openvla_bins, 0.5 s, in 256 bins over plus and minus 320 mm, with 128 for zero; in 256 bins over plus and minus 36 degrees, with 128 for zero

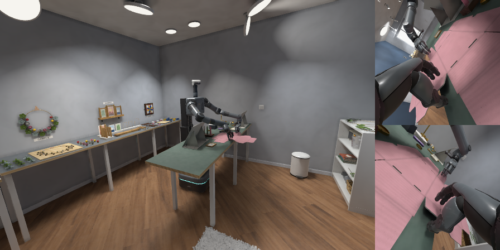R 561 176 2031, 29 91 30, 52 -41 75, 60, tips 17 8 123, 27 85 125, 6 85 124, -13 40 67. L 745 111 2311, 12 99 -12, 62 3 79, 60, tips 17 -9 124, 27 -85 125, 6 -85 125, -13 -40 67. Base. Camera 649, -4 -98 -20

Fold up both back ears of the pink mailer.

133 127 136 128 128 128 160 128 128 128 128 128 128 128 128 128 128 128 128 123 131 121 128 128 128 160 128 128 128 128 128 128 128 128 128 128 128 128 128 128 128
